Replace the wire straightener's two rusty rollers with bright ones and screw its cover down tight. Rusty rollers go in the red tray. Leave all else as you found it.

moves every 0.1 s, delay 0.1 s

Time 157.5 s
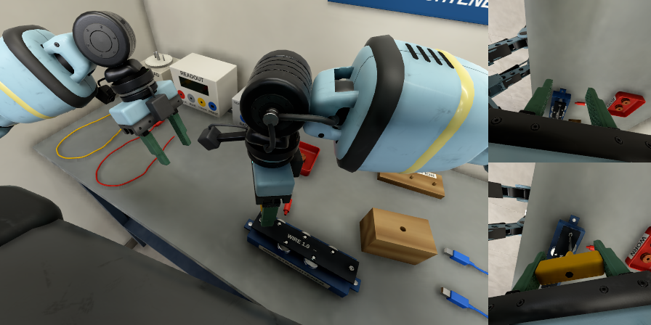C550 R511589299500600499496501600075e583536272 L466585325528594482552500586054e386559303

R500504500500556500500
R499504500500557500500
R499504500500555500500
R500500500500479500500
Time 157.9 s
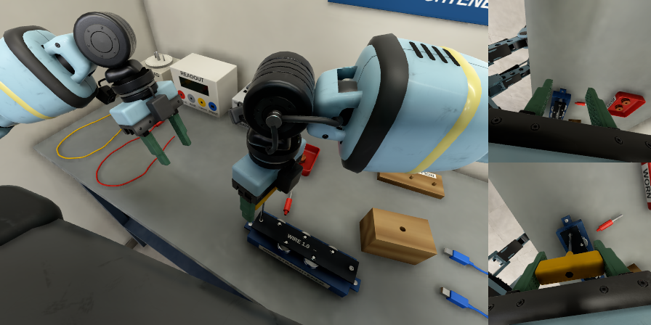C550 R511589299498600500575501566075e584534272 L466585325528594482552500586054e386560303

hold
hold
hold
hold
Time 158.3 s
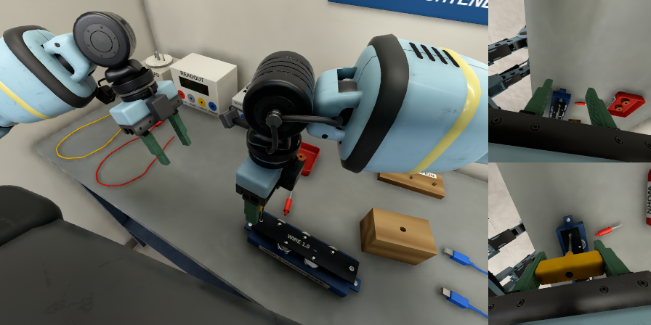C550 R511589298499600499554501584075e584534272 L466585325528594482552500586054e386559303

R500500500500494500500
R500500501500482500500
R500499501499473500500
R500498500500470500500
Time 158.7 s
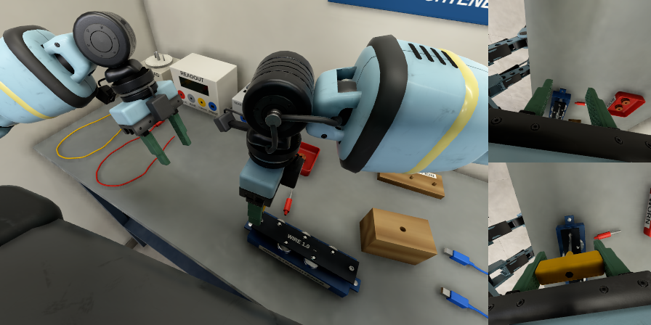C550 R511589299499600499543501590075e584535272 L466585325528594482552500586054e386559303

R500498500500477500500
R501497500500489500500
R500495500
R500495500
